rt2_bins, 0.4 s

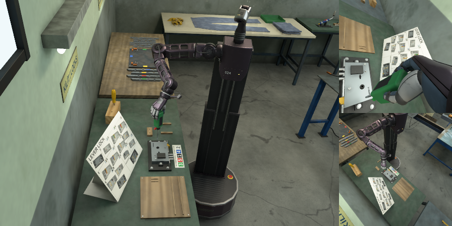R 409 -393 242, -1 0 -100, 86 -51 0, 36, tips 13 14 105, 17 63 105, 3 63 105, -11 62 102, -23 58 92. Base. Camera 1797 -161 1270, -81 -10 -58, -17 98 7

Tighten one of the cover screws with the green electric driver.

0 149 165 122 128 128 150 189 127 128 128 128 128 128 128 128 128 128 128 128 128 128 128 128 128 128
